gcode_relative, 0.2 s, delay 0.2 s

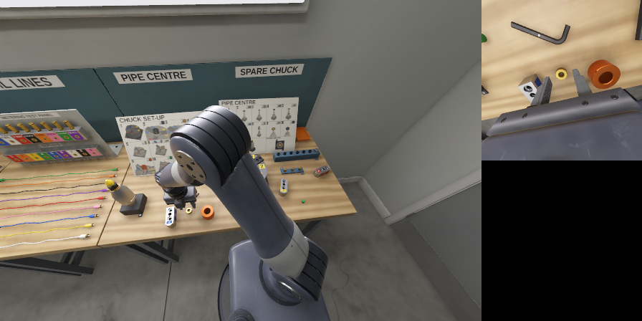R 328 349 46, -1 -1 -100, 3 -100 1, 44. Base. Head -5 50. Camera 17 148 699, 64 -6 -77, -9 -100 0

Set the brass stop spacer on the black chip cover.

G91 G1 X-3.4 Y1.7 Z-6.6
